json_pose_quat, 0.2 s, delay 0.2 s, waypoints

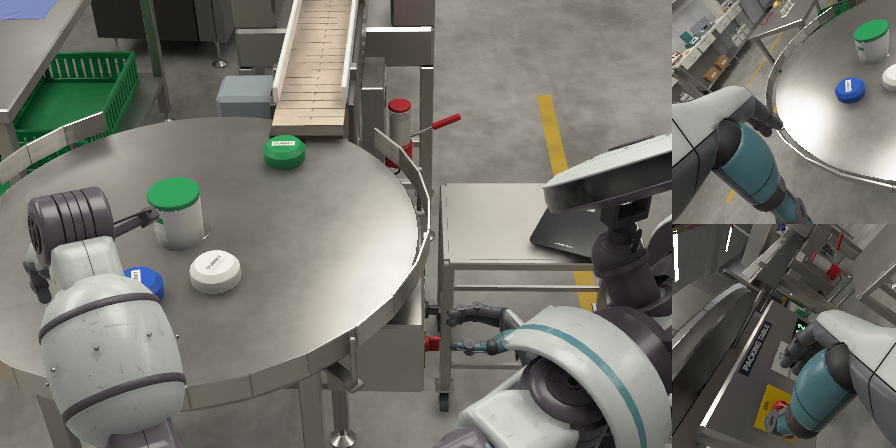R 547 -103 728, 68 73 3, 73 -68 -5, 63, tips 21 16 153, 30 100 155, 6 100 154. L 634 588 1153, 0 0 -100, -100 0 0, 119, tips 22 14 152, 30 -130 154, 6 -130 154. Camera -367 939 2021, 62 -51 -60, -66 -75 -4
{"right": {"position": [0.547, -0.103, 0.728], "rotation": [0.300, -0.647, -0.262, -0.650], "gripper": 0.063, "thumb": [0.021, 0.016, 0.153], "index": [0.030, 0.100, 0.155], "middle": [0.006, 0.100, 0.154]}, "left": {"position": [0.634, 0.588, 1.153], "rotation": [0.000, 0.708, -0.707, 0.000], "gripper": 0.119, "thumb": [0.022, 0.014, 0.152], "index": [0.030, -0.130, 0.154], "middle": [0.006, -0.130, 0.154]}}

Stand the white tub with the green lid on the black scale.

{"right": {"position": [0.569, -0.149, 0.800], "rotation": [0.286, -0.555, -0.381, -0.682], "gripper": 0.097, "thumb": [0.021, -0.002, 0.153], "index": [0.030, 0.118, 0.155], "middle": [0.006, 0.118, 0.155]}, "left": {"position": [0.635, 0.588, 1.153], "rotation": [0.001, 0.708, -0.707, 0.000]}}
